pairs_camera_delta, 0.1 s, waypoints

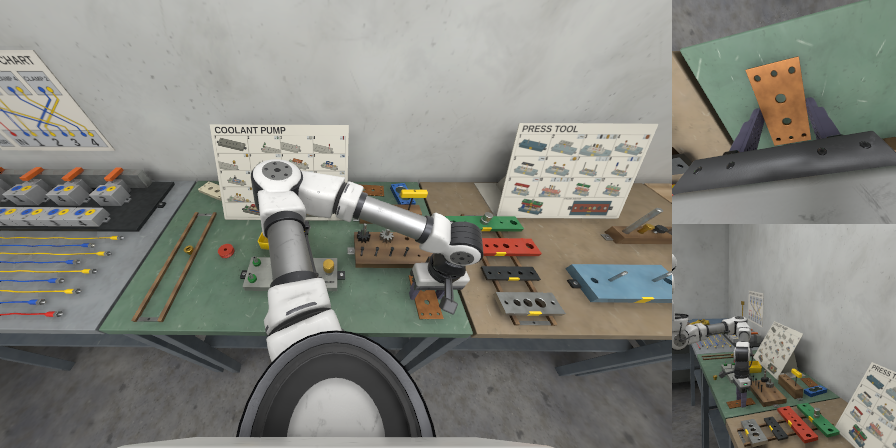R 236 184 587, 0 66 75, -100 1 -1, 59. Base. Head 0 49. Camera 575, 0 -66 -75

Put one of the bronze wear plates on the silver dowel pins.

position x=-11 y=-18 z=-18 rotation rx=+0.2 ry=-0.4 rz=-0.2 grip=-10 | base forward=+1 left=+0 turn_left=+0.0 | head pan=-0.2 tilt=-0.1
